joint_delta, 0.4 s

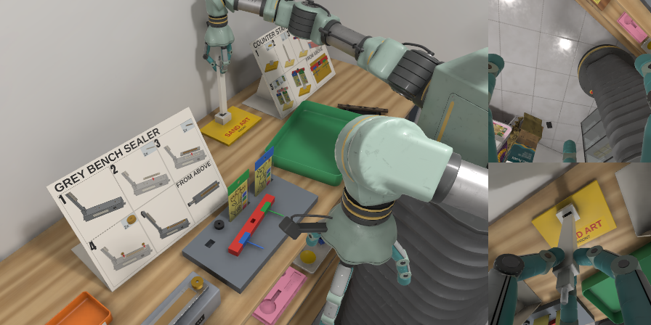R joints 127 86 -115 43 -139 124 -49, 272 -790 228, 0 2 -100, -79 61 1, 13, tips 0 -15 145, 11 6 145, -13 7 145. L joints 117 22 -97 78 -108 121 -75, 533 109 372, 0 0 -100, 0 -100 0, 142, tips 0 82 147, 71 -41 147, -71 -41 147. Torso joints 379. Base. Camera 824 328 892, -37 -65 -66, -86 50 -1

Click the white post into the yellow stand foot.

R489503502495522481495498t499522487i475486482m526481478 B500500500
